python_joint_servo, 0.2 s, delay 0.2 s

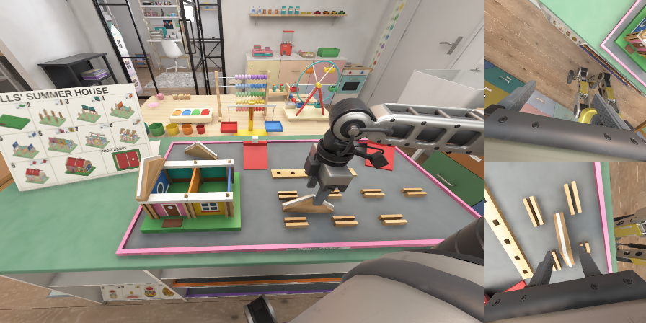R joints 87 91 -90 138 -92 88 -15, 275 -321 90, 0 0 -100, -89 45 0, 46. L joints 20 115 18 125 -47 104 -140, 243 323 318, 0 0 -100, 0 -100 0, 110. Torso joints 357. Base. Head -25 42. Camera 116 -35 437, 67 -32 -67, -42 -91 0
right.servo_j([1.512, 1.580, -1.565, 2.414, -1.608, 1.539, -0.267])
right.gripper.move(0.046)
left.servo_j([0.351, 2.012, 0.307, 2.180, -0.816, 1.823, -2.441])
left.gripper.move(0.110)
torso.move(0.357)
base.move(0.000, 0.000, 0.000)
head.move(-0.437, 0.732)

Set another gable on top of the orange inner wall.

right.servo_j([1.394, 1.557, -1.648, 2.389, -1.760, 1.402, -0.252])
left.servo_j([0.352, 2.011, 0.307, 2.180, -0.816, 1.824, -2.441])
base.move(0.000, 0.000, 0.001)
